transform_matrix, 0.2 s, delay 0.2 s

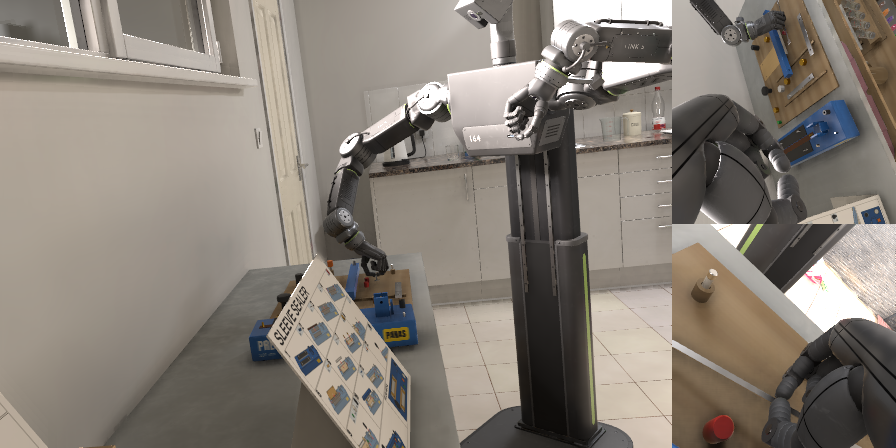R 287 -334 28, 2 -2 -100, -63 77 -3, 0, tips 15 32 91, 16 44 92, 6 37 55, -8 34 50, -18 33 45. L 474 268 427, 57 -2 -82, 33 92 21, 0, tips 15 -31 90, 16 -48 92, 5 -37 63, -9 -34 56, -18 -33 50. Base. Camera 1608 892 535, -68 -71 -18, -70 71 -13
right matrix: -0.774 -0.632 0.019 0.287 -0.633 0.774 -0.021 -0.334 -0.001 -0.028 -1.000 0.028; gripper: 0.000; thumb: 0.015 0.032 0.091; index: 0.016 0.044 0.092; middle: 0.006 0.037 0.055; ring: -0.008 0.034 0.050; little: -0.018 0.033 0.045
left matrix: -0.748 0.335 0.573 0.474 0.395 0.919 -0.021 0.268 -0.534 0.210 -0.819 0.427; gripper: 0.000; thumb: 0.015 -0.031 0.090; index: 0.016 -0.048 0.092; middle: 0.005 -0.037 0.063; ring: -0.009 -0.034 0.056; little: -0.018 -0.033 0.050
base: 0.000 0.000 0.000

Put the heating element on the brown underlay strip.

right matrix: -0.775 -0.632 0.016 0.287 -0.632 0.774 -0.020 -0.334 0.000 -0.026 -1.000 0.089; thumb: 0.015 0.036 0.088; index: 0.017 0.041 0.089; little: -0.018 0.034 0.044
left matrix: -0.747 0.334 0.574 0.474 0.395 0.919 -0.021 0.269 -0.534 0.211 -0.819 0.427; gripper: 0.001; thumb: 0.014 -0.031 0.090; index: 0.015 -0.048 0.092; ring: -0.008 -0.034 0.055
